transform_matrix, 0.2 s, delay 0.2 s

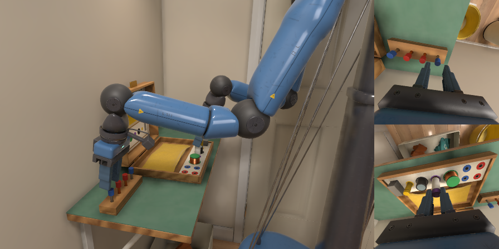R 410 58 86, 34 3 -94, -10 100 0, 20. L 550 400 88, 19 2 -98, -9 100 0, 32. Base. Camera 174 861 430, 31 -90 -31, -94 -33 1
right matrix: -0.936 -0.096 0.339 0.410 -0.090 0.995 0.034 0.058 -0.341 0.002 -0.940 0.086; gripper: 0.020
left matrix: -0.977 -0.093 0.193 0.550 -0.091 0.996 0.018 0.400 -0.193 0.000 -0.981 0.088; gripper: 0.032
base: 0.000 0.000 0.000

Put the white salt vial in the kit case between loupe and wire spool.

right matrix: -0.936 -0.096 0.339 0.411 -0.090 0.995 0.034 0.059 -0.341 0.001 -0.940 0.082; gripper: 0.000
left matrix: -0.977 -0.093 0.193 0.550 -0.091 0.996 0.018 0.401 -0.193 0.000 -0.981 0.088
